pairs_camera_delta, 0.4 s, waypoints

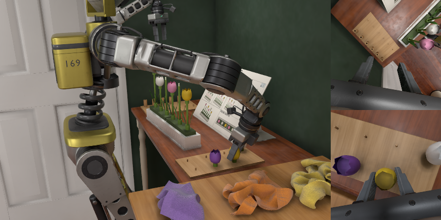R 242 157 1138, -25 82 52, 64 -26 72, 38. L -24 -366 1642, 11 96 25, -60 27 -76, 52. Base. Camera 546, -4 -95 -31

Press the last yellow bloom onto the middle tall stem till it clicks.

R: position x=-2 y=-58 z=+8 grip=-10 | base forward=+0 left=+0 turn_left=+0.0
